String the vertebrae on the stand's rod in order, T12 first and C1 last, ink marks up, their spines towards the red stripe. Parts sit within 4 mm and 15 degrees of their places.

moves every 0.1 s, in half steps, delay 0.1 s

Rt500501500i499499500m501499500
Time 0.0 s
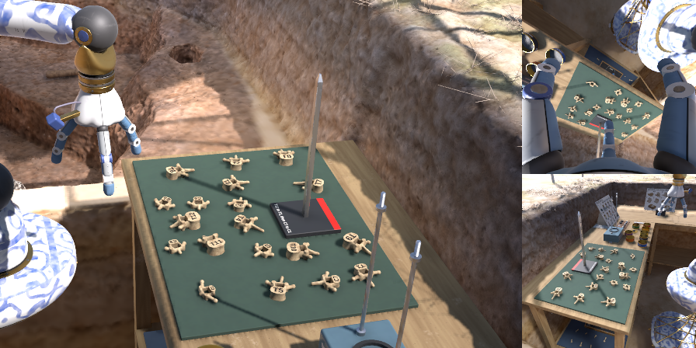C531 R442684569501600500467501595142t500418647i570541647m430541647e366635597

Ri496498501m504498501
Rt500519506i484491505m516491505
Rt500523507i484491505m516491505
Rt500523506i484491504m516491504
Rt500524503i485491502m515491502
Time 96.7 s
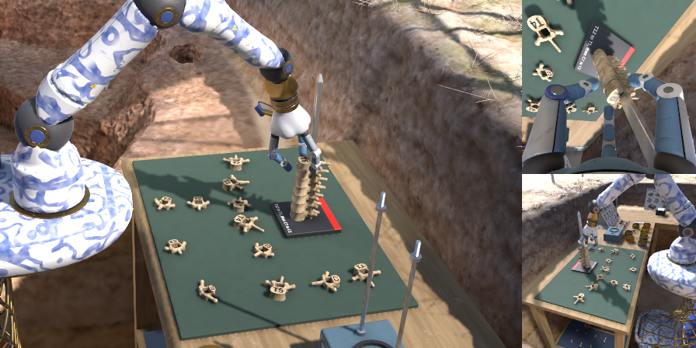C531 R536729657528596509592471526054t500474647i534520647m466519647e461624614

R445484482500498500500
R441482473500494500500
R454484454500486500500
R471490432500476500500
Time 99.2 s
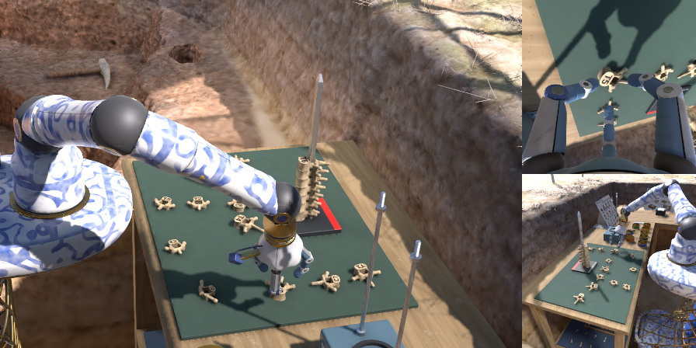C531 R526757585508593535517464592052t500475647i533519647m467519647e454655550

R500536500t500505500i495497500m505497500
R500530500t500505500i495497500m505497500
R500520500t500505500m505497500
R500510500t500505500i495497500m505497500
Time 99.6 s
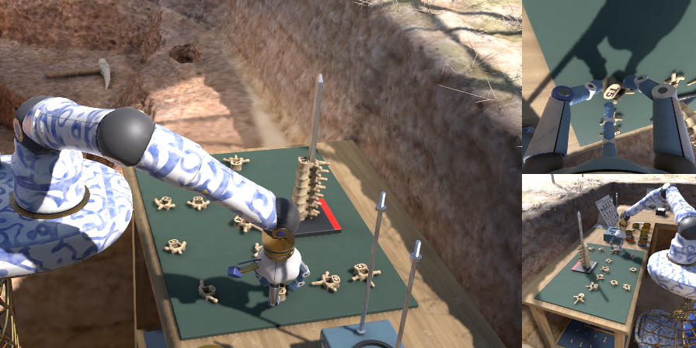C531 R526764585508593535517464592038t500482647i527516647m473515647e456659549

Rt500505500i495497500m505497500
Rt500504500m505497500
Rt500504500i499500500m501500500
Rt500502499i495497498m505498498
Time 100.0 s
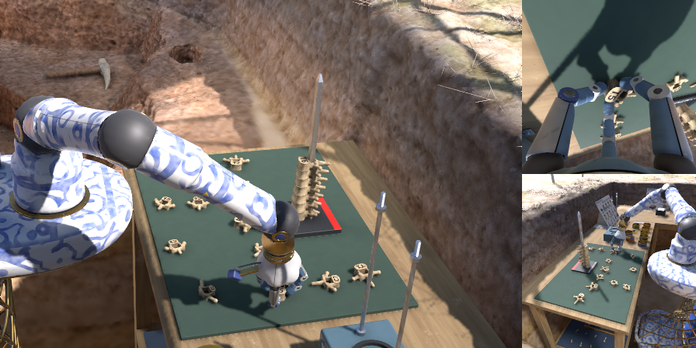C531 R526766585508594535517465592027t500488647i523513647m478513647e457660549

Rt500506496i489494495m511494495
Rt500510494i483490492m516491492
Rm516491492
Ri484492493
hold
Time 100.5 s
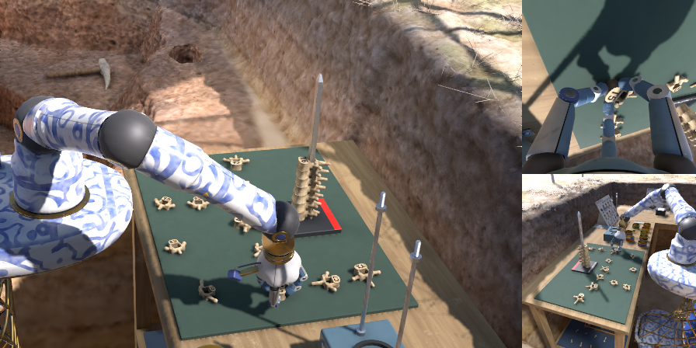C531 R526766585508593535517465592024t500489646i522512646m479511646e457660549

R500496500m515493493
R500480500
R501460503
R503434514500506500500
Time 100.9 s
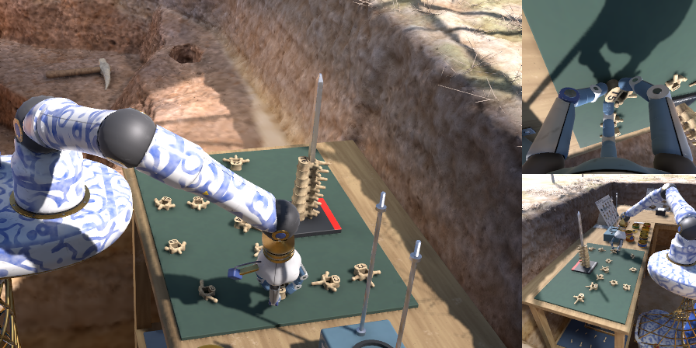C531 R526763585508593535517464592024t500489646i522512646m479511646e456657550

R508414527500514500500e480444518
R513400542500532500500
R516392554502550501500
R518388563502560501500
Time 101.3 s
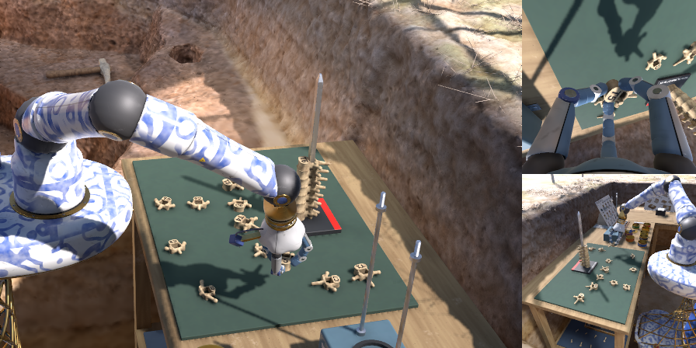C531 R529743592514593533533464587024t500489646i522512646m479511646e451640557

R517390564500564500500
R516392566500564500500
R515392568502564501500
R514394569502564501500
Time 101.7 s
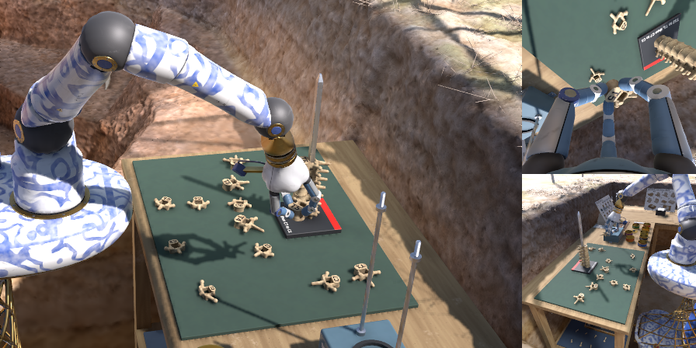C531 R532722604526593524566464566024t500489646i522512646m479511646e446624573

R511396573500562500500
R511396577501550498500
R508398578501534498500
R509400576500516500500
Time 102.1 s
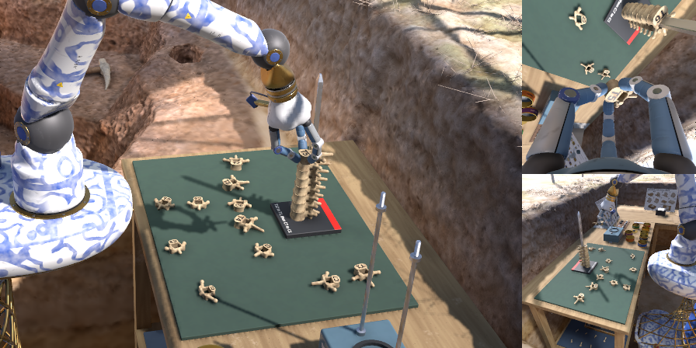C531 R535699620534593512588464531024t500489646i522512646m479511646e439612595

R508402578e505498525
R506406577502500501500i484493493m516494494
R505412575
R505426571
